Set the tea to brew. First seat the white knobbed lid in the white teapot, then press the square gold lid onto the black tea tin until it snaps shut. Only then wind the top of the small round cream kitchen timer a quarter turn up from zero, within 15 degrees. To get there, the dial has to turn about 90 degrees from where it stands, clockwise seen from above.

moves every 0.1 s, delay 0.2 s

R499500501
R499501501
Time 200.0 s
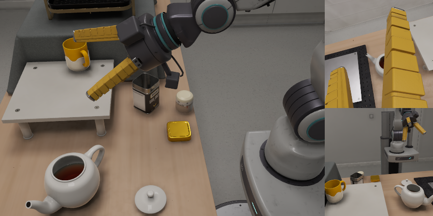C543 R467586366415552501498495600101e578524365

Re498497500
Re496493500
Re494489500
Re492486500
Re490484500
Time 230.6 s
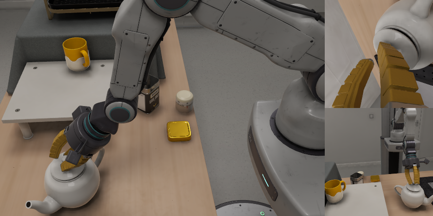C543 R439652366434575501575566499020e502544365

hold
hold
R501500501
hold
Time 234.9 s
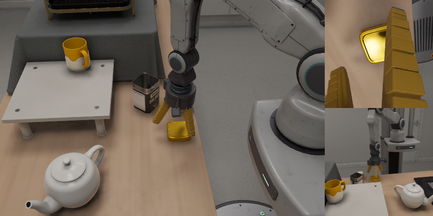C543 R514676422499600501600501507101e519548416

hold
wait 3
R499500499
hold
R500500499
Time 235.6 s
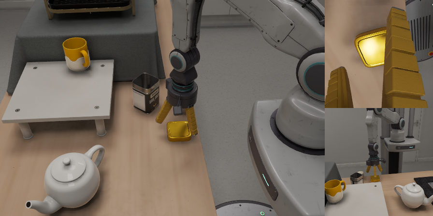C543 R515676423500600500600500506101e520550418

hold
hold
R500508500
R499516500
R499521500
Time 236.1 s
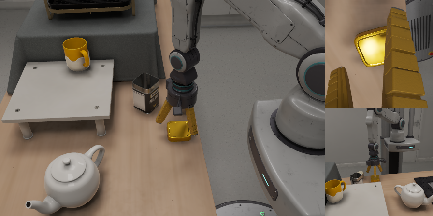C543 R515676423500600500600500506101e520550418

R499521500
R500518499
R500513500
R500507500
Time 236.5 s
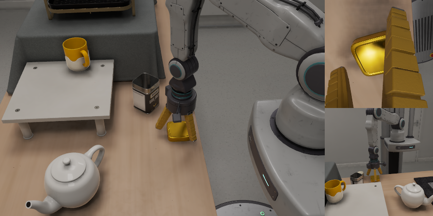C543 R515684423500600500600500506101e518557420

hold
hold
R500500500500500500479
hold
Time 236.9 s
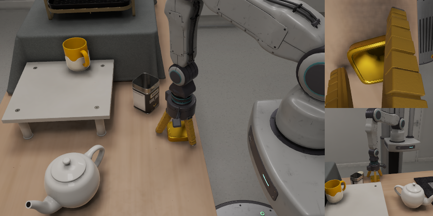C543 R515688423500600500600500506101e518561420

hold
hold
hold
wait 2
R500500499
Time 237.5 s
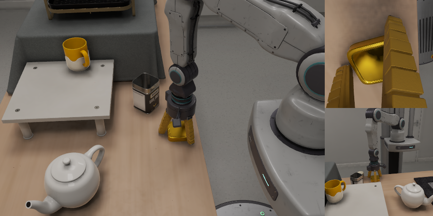C543 R515688423500600500600500506086e518561420

hold
hold
R500500500500500500504
hold
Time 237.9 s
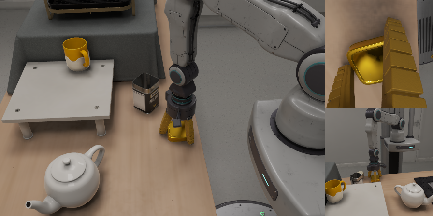C543 R515688423500600500600500506085e518561420

hold
hold
hold
hold
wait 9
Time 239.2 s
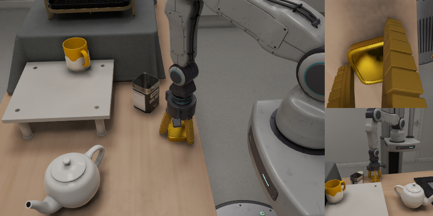C543 R515688423500600500600500506085e518561420

R499493500
R499486501
R497481503
R496480505
R495483506
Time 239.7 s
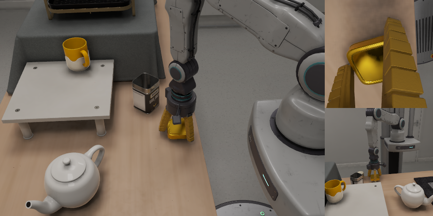C543 R514684423500600500600500506085e518558420

R496487505
R497493503
hold
hold
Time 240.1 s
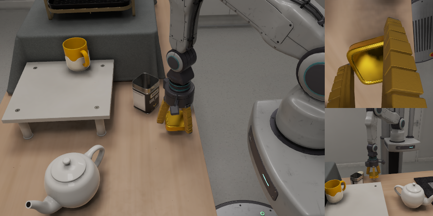C543 R513677426500600500600500506085e520551418

hold
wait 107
R497493503500503500500
R494484506500507500500
R491474510500510500500
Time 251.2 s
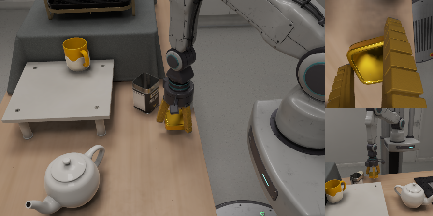C543 R512677426500600500600500506085e520551418

R489468513500513500500
R486465516500516500500
R484465519500517499500
R482469522500517499500
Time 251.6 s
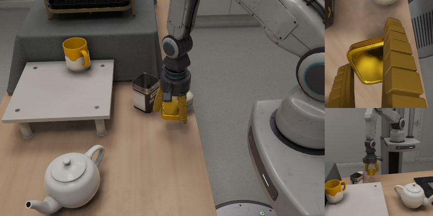C543 R509667430500600500600500492085e523543416

R479476525500517500500
R475487529500517500500
R472496533500516500500
R473500533500515500500
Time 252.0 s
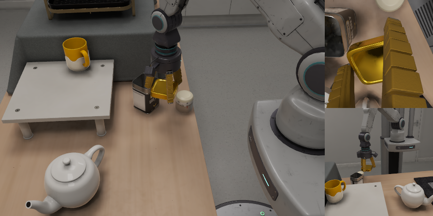C543 R502654439500600500594500467085e526537415

R475500529501514500500
R481500522501510501500
R487500514501507501500
R494500507
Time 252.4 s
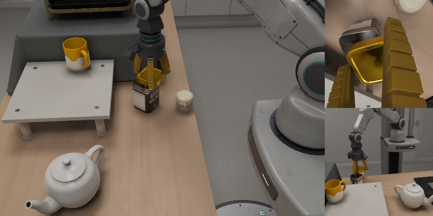C543 R490653452501600499585499447085e524546419

R498500502500501500500
hold
hold
hold
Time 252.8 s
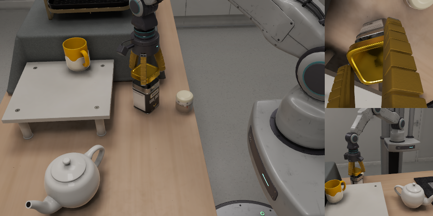C543 R487653456500600500581500441085e523550420

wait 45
R500506499
R500512499
R500514500
R499512500
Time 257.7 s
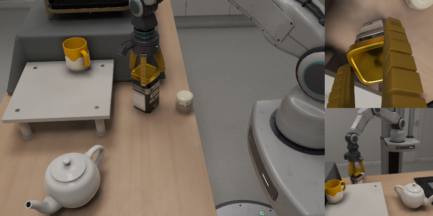C543 R487654456500600500581500441085e523550420

R500510500
R500507500
R500506500
R500506499
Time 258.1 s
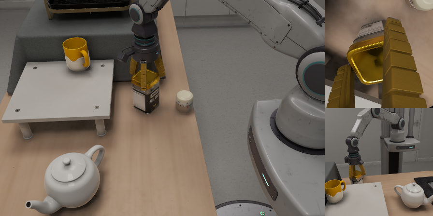C543 R487660456500600499581499441085e521554421

R500504499
hold
hold
hold
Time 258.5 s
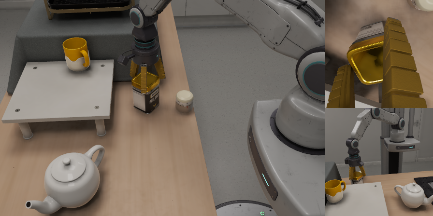C543 R487662456500600500581500441085e521556422

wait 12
R500503500
R500507500
R500509499
R500509499
R500512499500501500490
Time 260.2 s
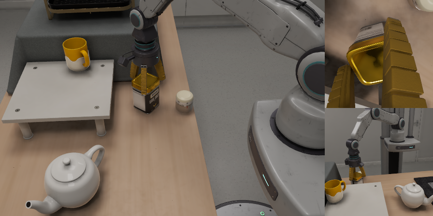C543 R487663456500600500581499441085e521557422

R500514499
R500512499500500500490
hold
hold
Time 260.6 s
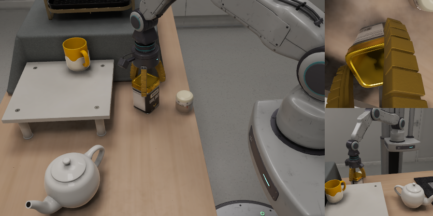C543 R487665456500600500581499441085e521558422

hold
hold
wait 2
R500504499
R500501499
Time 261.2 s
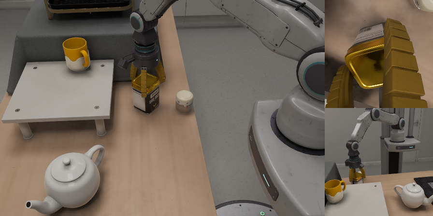C543 R487665456501600499581499441085e520559423

R500497499
R500495499
R500495500
R500497500
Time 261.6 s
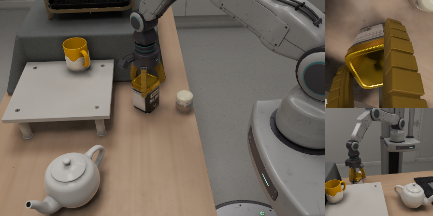C543 R487665456501600499581499441085e521558422

hold
hold
hold
R500502499
R500504499500500500510
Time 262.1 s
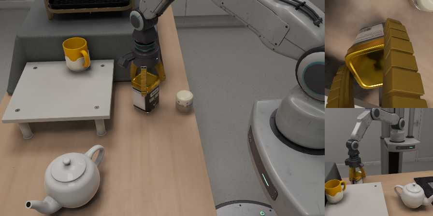C543 R487664456500600499581499441085e521557422

R500503500500500500505
R500500500
hold
hold
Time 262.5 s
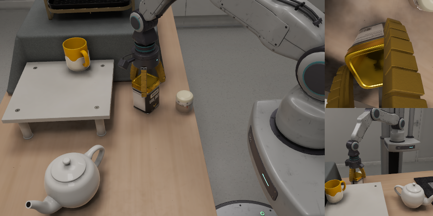C543 R487665456501600499581499441086e520558422

hold
hold
hold
R500491500
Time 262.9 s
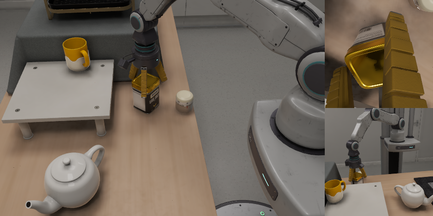C543 R487665456501600499581499441095e521558422

R501481500
R509473499
R519471498500500500481
R533478498500501500500
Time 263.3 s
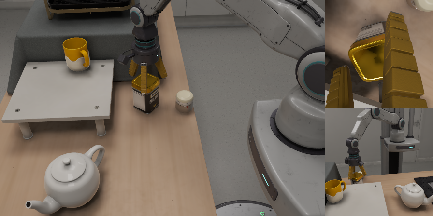C543 R488660456500600500581499441095e521555422

R545489497500502500500
R550502496
R547512496500501500500
R539523497
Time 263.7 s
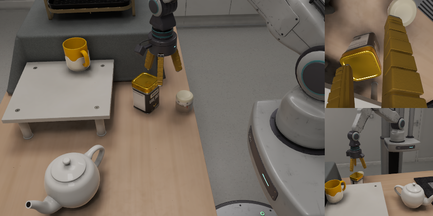C543 R503653455500600500580500440085e529543422

R529528498
R519526498
R511518498
R505509499500499500500
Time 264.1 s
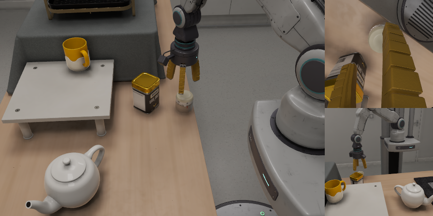C543 R518662454500600500579500439076e536543427

hold
hold
R499500500
R499501500
R499507500
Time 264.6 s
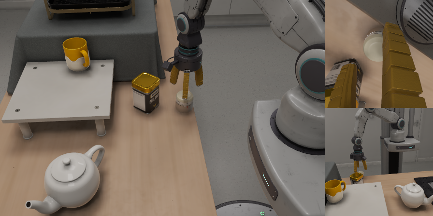C543 R520666454500600500580500440076e536546429

R499513500
R499519500
R500521499
R500518499
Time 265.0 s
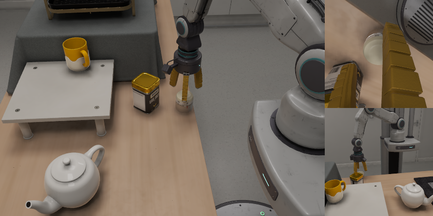C543 R520670454500600500580500440076e536548430

R499513500
R500507500
R500502499
hold
